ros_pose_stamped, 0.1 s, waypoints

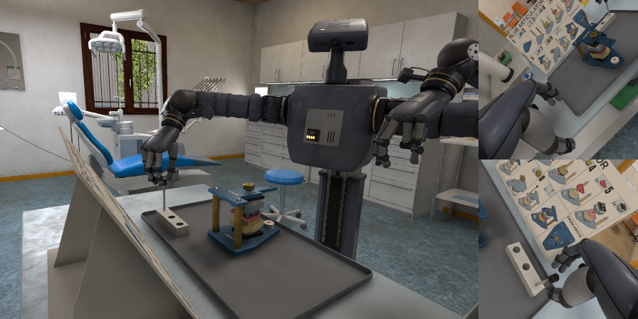R 573 -230 122, 0 0 -100, 97 25 0, 30, tips 15 25 125, 23 69 126, 6 69 125, -10 40 66, -21 39 60. L 389 279 227, 0 0 -100, -87 50 0, 68, tips 15 -5 125, 24 -88 125, 6 -88 126, -10 -40 66, -22 -39 59. Camera 1031 389 330, -76 -61 -20, -63 77 3
right_pose: {position: {x: 0.5733, y: -0.2303, z: 0.1225}, orientation: {x: -0.614, y: -0.790, z: -0.001, w: 0.002}}
right_gripper: {position: 0.0298}
right_thumb: {thumb_x: 0.0153, thumb_y: 0.0245, thumb_z: 0.1247}
right_index: {index_x: 0.0235, index_y: 0.0691, index_z: 0.1259}
right_middle: {middle_x: 0.0062, middle_y: 0.0694, middle_z: 0.1255}
right_ring: {ring_x: -0.0101, ring_y: 0.0403, ring_z: 0.0662}
right_little: {little_x: -0.0212, little_y: 0.0388, little_z: 0.0598}
left_pose: {position: {x: 0.3893, y: 0.2791, z: 0.2272}, orientation: {x: -0.501, y: 0.866, z: 0.002, w: 0.001}}
left_gripper: {position: 0.0678}
left_thumb: {thumb_x: 0.0148, thumb_y: -0.0050, thumb_z: 0.1245}
left_index: {index_x: 0.0240, index_y: -0.0877, index_z: 0.1254}
left_middle: {middle_x: 0.0061, middle_y: -0.0879, middle_z: 0.1256}
left_ring: {ring_x: -0.0097, ring_y: -0.0400, ring_z: 0.0658}
left_little: {little_x: -0.0216, little_y: -0.0393, little_z: 0.0593}

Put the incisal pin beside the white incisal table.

right_pose: {position: {x: 0.5735, y: -0.2302, z: 0.1194}, orientation: {x: -0.618, y: -0.786, z: 0.003, w: 0.004}}
right_gripper: {position: 0.0237}
right_thumb: {thumb_x: 0.0153, thumb_y: 0.0295, thumb_z: 0.1247}
right_index: {index_x: 0.0235, index_y: 0.0631, index_z: 0.1259}
right_middle: {middle_x: 0.0062, middle_y: 0.0644, middle_z: 0.1255}
right_ring: {ring_x: -0.0101, ring_y: 0.0403, ring_z: 0.0668}
right_little: {little_x: -0.0211, little_y: 0.0388, little_z: 0.0604}
left_pose: {position: {x: 0.3892, y: 0.2796, z: 0.2271}, orientation: {x: -0.504, y: 0.864, z: 0.000, w: -0.001}}
left_gripper: {position: 0.0683}
left_thumb: {thumb_x: 0.0149, thumb_y: -0.0049, thumb_z: 0.1245}
left_index: {index_x: 0.0240, index_y: -0.0879, index_z: 0.1254}
left_middle: {middle_x: 0.0061, middle_y: -0.0888, middle_z: 0.1256}
left_ring: {ring_x: -0.0097, ring_y: -0.0400, ring_z: 0.0657}
left_little: {little_x: -0.0214, little_y: -0.0393, little_z: 0.0587}
